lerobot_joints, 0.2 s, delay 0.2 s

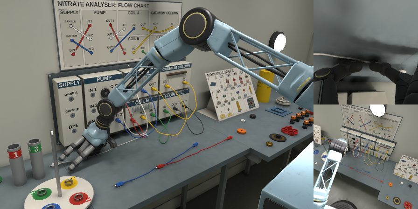R joints 0 65 21 78 -25 18 -75, 927 231 8, 35 23 -91, -25 96 14, 14, tips 0 -19 158, 30 125 157, 0 18 160, -30 124 157. Torso joints 521. Base. Camera 13 701 652, 67 -65 -37, -68 -73 3
{"j1.pos": 0.2, "j2.pos": 65.1, "j3.pos": 20.6, "j4.pos": 77.7, "j5.pos": -24.9, "j6.pos": 17.9, "j7.pos": -75.2, "grip.pos": 9, "thumb_x.pos": 0.0, "thumb_y.pos": -19.5, "thumb_z.pos": 157.6, "index_x.pos": 30.3, "index_y.pos": 124.7, "index_z.pos": 156.9, "middle_x.pos": 0.0, "middle_y.pos": 18.2, "middle_z.pos": 160.0, "ring_x.pos": -30.3, "ring_y.pos": 124.2, "ring_z.pos": 156.9, "t1.pos": 521.3, "forward.pos": 0.0, "left.pos": 0.0, "turn_left.pos": 0.0}

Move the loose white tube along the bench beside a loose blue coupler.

{"j1.pos": 10.0, "j2.pos": 68.7, "j3.pos": 35.3, "j4.pos": 76.5, "j5.pos": -33.2, "j6.pos": 35.8, "j7.pos": -105.6, "grip.pos": 11, "thumb_x.pos": 0.0, "thumb_y.pos": -22.4, "thumb_z.pos": 159.4, "index_x.pos": 30.3, "index_y.pos": 124.5, "index_z.pos": 157.2, "middle_x.pos": 0.0, "middle_y.pos": 18.1, "middle_z.pos": 160.1, "ring_x.pos": -30.3, "ring_y.pos": 124.3, "ring_z.pos": 156.8, "t1.pos": 521.1, "forward.pos": 0.1, "left.pos": 0.0, "turn_left.pos": 0.0}
